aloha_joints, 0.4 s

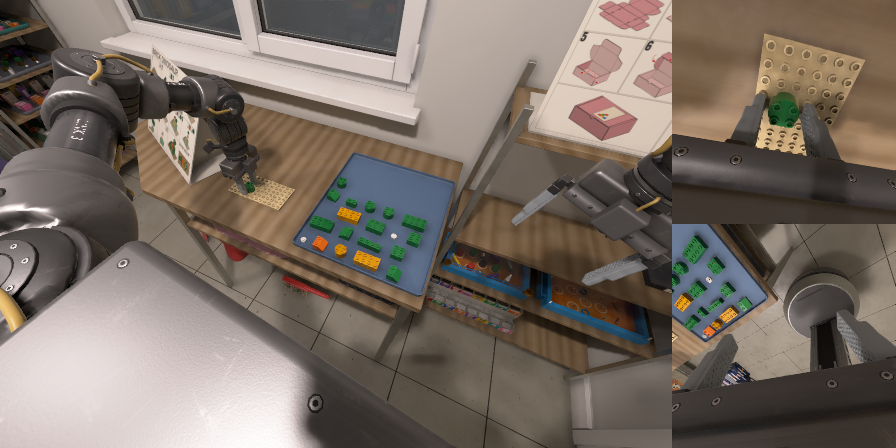R joints 135 22 -130 115 -41 32 -157, 468 -130 286, -5 21 -98, -32 -93 -18, 110. L joints 93 59 -122 71 -62 11 19, 503 586 24, 0 0 -100, 100 8 0, 40. Torso joints 712. Camera 115 39 620, 53 31 -79, 51 -86 0
[1.617, 1.030, -2.134, 1.237, -1.078, 0.184, 0.331, 0.36, 2.351, 0.379, -2.262, 2.002, -0.708, 0.555, -2.734, 1.00, 0.712]

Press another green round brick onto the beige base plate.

[1.660, 1.042, -2.127, 1.265, -1.123, 0.179, 0.335, 0.36, 2.351, 0.380, -2.262, 2.003, -0.708, 0.554, -2.734, 1.00, 0.712]
